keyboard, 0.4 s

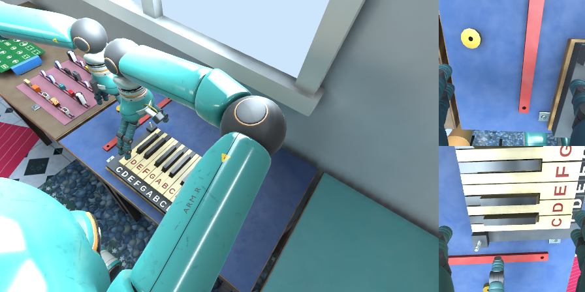R -166 526 398, -1 100 -3, -57 -2 -82, 126, tips 0 -77 144, 12 76 146, -12 76 146. L -268 543 500, -1 100 0, 81 1 -59, 126, tips 0 76 146, 12 -74 147, -12 -74 146. Base. Camera 619, 5 82 57, 100 -7 0

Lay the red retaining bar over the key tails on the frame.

R> d103 f4 w18 x18 thumb 0 5 0 index 0 -16 0 middle 0 -16 0 L> d19 f25 s14
